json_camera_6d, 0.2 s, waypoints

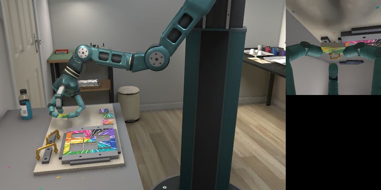R -281 74 958, -4 92 -40, 85 -18 -49, 38, tips 0 -31 136, 25 14 137, -19 11 135. Base. Camera 1150, -1 -95 -32
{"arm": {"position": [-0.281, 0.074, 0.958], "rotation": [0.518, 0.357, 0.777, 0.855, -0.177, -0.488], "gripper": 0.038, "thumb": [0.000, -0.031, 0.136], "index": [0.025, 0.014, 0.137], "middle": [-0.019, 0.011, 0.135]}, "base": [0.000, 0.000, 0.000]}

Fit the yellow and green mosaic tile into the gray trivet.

{"arm": {"position": [-0.256, 0.082, 0.911], "rotation": [0.477, 0.340, 0.811, 0.879, -0.193, -0.436], "gripper": 0.023, "thumb": [0.000, -0.028, 0.135], "index": [0.021, 0.011, 0.135], "middle": [-0.019, 0.012, 0.135]}, "base": [0.000, 0.000, 0.000]}
